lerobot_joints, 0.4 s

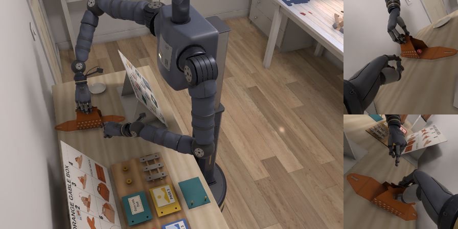R joints 88 51 -132 95 -43 23 102, 461 -212 111, 0 1 -100, 18 98 1, 19, tips 19 28 127, 21 60 127, 3 64 128, -13 59 122, -28 59 110. L joints 2 21 -48 103 12 -28 4, 408 -39 61, 28 -30 -91, -62 67 -40, 0, tips 32 -78 94, 29 -110 121, 5 -40 64, -10 -37 59, -22 -37 54. Torso joints 838. Base. Camera 547 1070 1271, -28 -65 -71, -92 40 -1
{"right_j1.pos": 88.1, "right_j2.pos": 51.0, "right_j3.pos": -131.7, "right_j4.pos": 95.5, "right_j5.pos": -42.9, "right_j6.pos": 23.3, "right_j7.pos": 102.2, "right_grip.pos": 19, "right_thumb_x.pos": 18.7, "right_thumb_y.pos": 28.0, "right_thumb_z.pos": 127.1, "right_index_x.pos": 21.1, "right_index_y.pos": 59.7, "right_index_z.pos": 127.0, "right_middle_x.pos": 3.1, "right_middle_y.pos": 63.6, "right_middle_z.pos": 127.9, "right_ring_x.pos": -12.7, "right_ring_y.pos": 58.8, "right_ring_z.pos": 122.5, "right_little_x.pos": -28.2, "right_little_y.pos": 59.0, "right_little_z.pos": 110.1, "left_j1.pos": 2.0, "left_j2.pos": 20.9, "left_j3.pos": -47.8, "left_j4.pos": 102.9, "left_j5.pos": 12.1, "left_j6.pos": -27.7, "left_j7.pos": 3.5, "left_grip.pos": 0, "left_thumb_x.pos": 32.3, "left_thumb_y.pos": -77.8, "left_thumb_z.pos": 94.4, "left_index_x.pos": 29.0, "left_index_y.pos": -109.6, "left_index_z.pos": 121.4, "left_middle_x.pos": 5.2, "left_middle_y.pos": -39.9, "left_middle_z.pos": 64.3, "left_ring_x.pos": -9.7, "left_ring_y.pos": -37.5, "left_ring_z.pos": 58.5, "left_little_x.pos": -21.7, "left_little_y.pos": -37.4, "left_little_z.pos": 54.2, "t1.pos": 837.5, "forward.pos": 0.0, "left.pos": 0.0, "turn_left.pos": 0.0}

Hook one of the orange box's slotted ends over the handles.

{"right_j1.pos": 88.1, "right_j2.pos": 51.0, "right_j3.pos": -131.6, "right_j4.pos": 95.5, "right_j5.pos": -42.9, "right_j6.pos": 23.3, "right_j7.pos": 102.2, "right_grip.pos": 0, "right_thumb_x.pos": 17.2, "right_thumb_y.pos": 48.3, "right_thumb_z.pos": 122.5, "right_index_x.pos": 21.3, "right_index_y.pos": 53.4, "right_index_z.pos": 125.5, "right_middle_x.pos": 4.0, "right_middle_y.pos": 55.2, "right_middle_z.pos": 125.5, "right_ring_x.pos": -12.9, "right_ring_y.pos": 55.1, "right_ring_z.pos": 121.8, "right_little_x.pos": -27.6, "right_little_y.pos": 57.4, "right_little_z.pos": 109.3, "left_j1.pos": 2.0, "left_j2.pos": 20.9, "left_j3.pos": -47.8, "left_j4.pos": 102.9, "left_j5.pos": 12.1, "left_j6.pos": -27.7, "left_j7.pos": 3.5, "left_grip.pos": 0, "left_thumb_x.pos": 32.2, "left_thumb_y.pos": -77.8, "left_thumb_z.pos": 94.4, "left_index_x.pos": 29.1, "left_index_y.pos": -110.3, "left_index_z.pos": 121.5, "left_middle_x.pos": 5.2, "left_middle_y.pos": -39.9, "left_middle_z.pos": 64.2, "left_ring_x.pos": -9.6, "left_ring_y.pos": -37.5, "left_ring_z.pos": 59.1, "left_little_x.pos": -21.5, "left_little_y.pos": -37.5, "left_little_z.pos": 54.1, "t1.pos": 837.5, "forward.pos": 0.0, "left.pos": 0.0, "turn_left.pos": 0.0}
